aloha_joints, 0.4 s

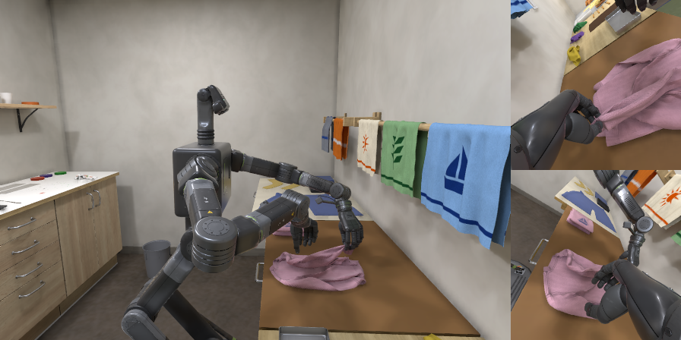R joints 45 68 -52 128 87 -55 -19, 344 -168 952, 3 9 -100, 35 93 9, 38, tips 15 20 124, 21 74 125, 4 73 125, -13 74 121, -28 76 109. L joints 74 21 -85 67 98 -52 -40, 544 8 874, 0 0 -100, -22 98 0, 0, tips 16 -43 122, 21 -58 125, 4 -57 124, -12 -54 122, -28 -55 109. Torso joints 323. Base. Camera 253 -1152 1390, -6 98 -18, 100 6 -1
[1.292, 0.361, -1.484, 1.177, 1.717, -0.908, -0.693, 0.00, 0.016, -0.043, 0.122, 0.021, -0.058, 0.125, 0.004, -0.057, 0.124, -0.012, -0.054, 0.122, -0.028, -0.055, 0.109, 0.792, 1.180, -0.902, 2.238, 1.518, -0.962, -0.329, 0.40, 0.015, 0.020, 0.124, 0.021, 0.074, 0.125, 0.004, 0.073, 0.125, -0.013, 0.074, 0.121, -0.028, 0.076, 0.109, 0.323, 0.000, 0.000, 0.000]

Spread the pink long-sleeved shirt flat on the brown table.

[1.241, 0.295, -1.449, 1.016, 1.760, -0.935, -0.870, 0.00, 0.016, -0.049, 0.120, 0.021, -0.052, 0.123, 0.004, -0.055, 0.123, -0.013, -0.054, 0.122, -0.028, -0.055, 0.109, 0.792, 1.180, -0.902, 2.239, 1.518, -0.961, -0.328, 0.40, 0.015, 0.020, 0.124, 0.021, 0.073, 0.125, 0.004, 0.073, 0.125, -0.013, 0.073, 0.121, -0.027, 0.076, 0.109, 0.323, 0.000, 0.000, 0.000]
